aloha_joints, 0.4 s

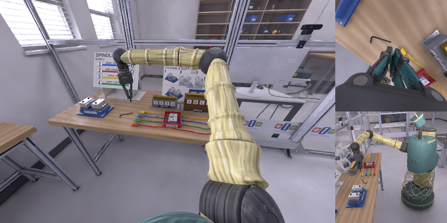R joints 128 46 58 89 116 89 -122, 792 -326 155, -1 -1 -100, -39 -92 1, 6. Torso joints 413. Base. Head -42 34. Camera 116 -60 480, 62 -55 -56, -67 -74 0
[2.242, 0.801, 1.012, 1.551, 2.019, 1.556, -2.122, 0.05, 0.413, 0.000, 0.000, 0.000, -0.734, 0.593]

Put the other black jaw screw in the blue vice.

[2.123, 0.590, 1.076, 1.268, 2.043, 1.562, -2.383, 0.00, 0.413, 0.000, 0.000, 0.000, -0.733, 0.593]
